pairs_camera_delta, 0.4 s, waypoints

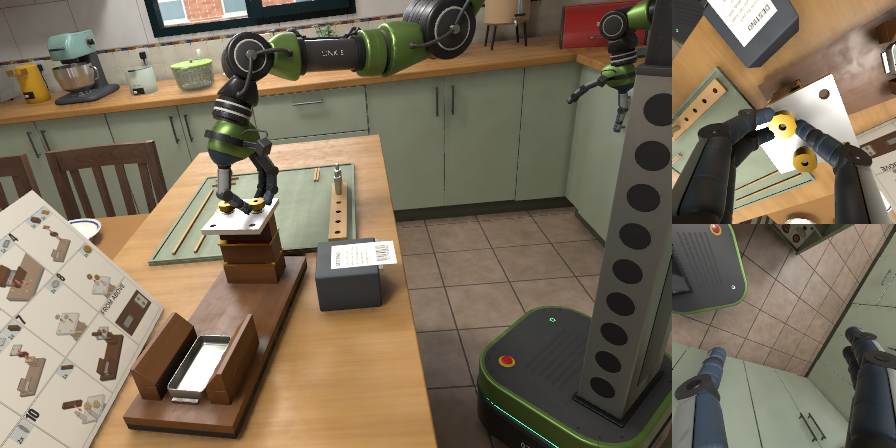R 729 -314 1322, -14 66 74, -58 -66 47, 126, tips 0 -75 146, 12 74 147, -12 74 147. L -143 -40 825, 20 82 54, -67 52 -53, 19, tips 0 19 144, 12 -18 146, -12 -16 145. Base. Camera 1386, -11 -87 -47

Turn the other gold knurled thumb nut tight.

R: position x=+0 y=+0 z=+0 rotation rx=+0.0 ry=+0.0 rz=+0.1 index index_x=+0 index_y=+0 index_z=+0 middle middle_x=+0 middle_y=+0 middle_z=+0 | L: position x=+0 y=-1 z=-1 rotation rx=+1.2 ry=+11.5 rz=+6.7 grip=-15 thumb thumb_x=+0 thumb_y=-21 thumb_z=-9 index index_x=+0 index_y=+19 index_z=-7 middle middle_x=+0 middle_y=+14 middle_z=-5 | base forward=+0 left=+0 turn_left=+0.0
